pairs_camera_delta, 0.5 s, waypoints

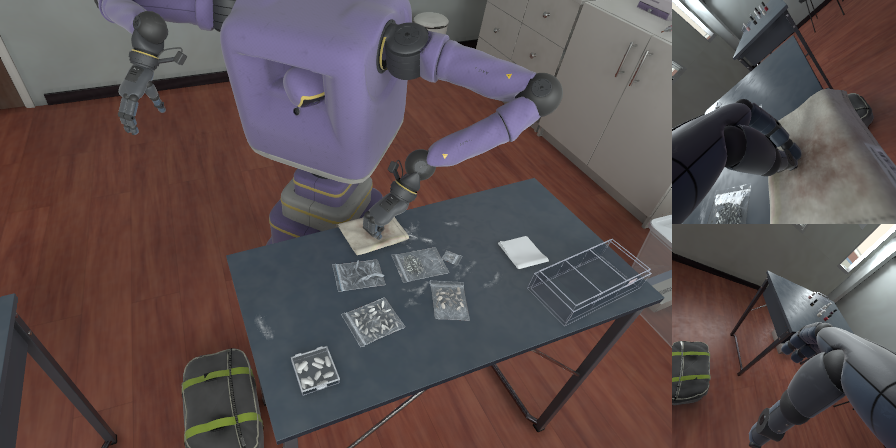R -455 -256 1095, -2 72 70, -45 62 -64, 83, tips 17 -11 104, 26 92 107, 7 92 107. L 102 20 1136, -2 72 69, 81 -40 44, 0, tips 17 -36 107, 26 -41 107, 7 -41 107. Camera 1585, 2 -72 -70

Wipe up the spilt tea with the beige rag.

R: position x=+0 y=+1 z=+0 | L: position x=+16 y=-8 z=+11 rotation rx=-0.1 ry=+0.0 rz=-0.2 thumb thumb_x=+1 thumb_y=-16 thumb_z=-6 index index_x=+0 index_y=+9 index_z=-6 middle middle_x=+0 middle_y=+5 middle_z=-2
